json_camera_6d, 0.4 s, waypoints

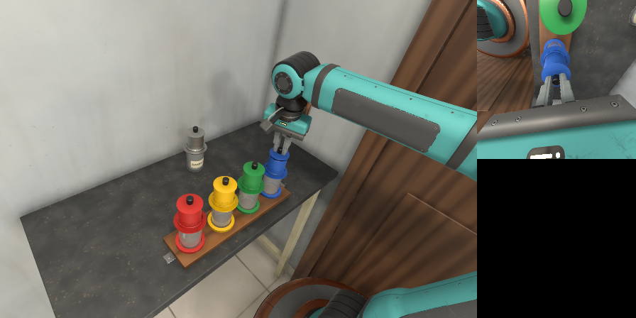R 118 -30 731, -3 66 75, -87 -39 31, 14. Camera 613, 12 -76 -63
{"arm": {"position": [0.118, -0.030, 0.731], "rotation": [-0.500, 0.637, -0.587, -0.865, -0.390, 0.314], "gripper": 0.014}}

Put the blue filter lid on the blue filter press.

{"arm": {"position": [0.117, -0.025, 0.735], "rotation": [-0.500, 0.637, -0.586, -0.865, -0.391, 0.313], "gripper": 0.000}}
